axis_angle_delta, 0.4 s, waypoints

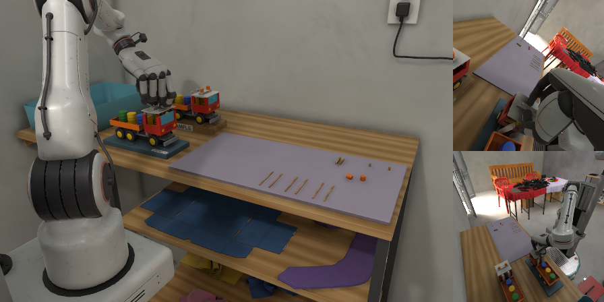R 530 234 139, 0 -4 -100, -2 -100 4, 2, tips 24 49 154, 26 81 156, 9 64 89, -14 60 80, -31 59 72. Base. Camera -258 -545 465, 76 51 -40, 55 -84 -3

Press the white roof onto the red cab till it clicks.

position: 0.0 0.0 -0.3; rotation: 0.96 0.24 0.15 0.4; gripper: 0.0; thumb: 0.1 0.5 -0.2; index: 0.1 -0.4 -0.3; middle: 0.0 0.0 0.0; ring: 0.0 0.0 0.0; little: 0.1 -0.1 0.1
base: 0.0 0.0 0.0
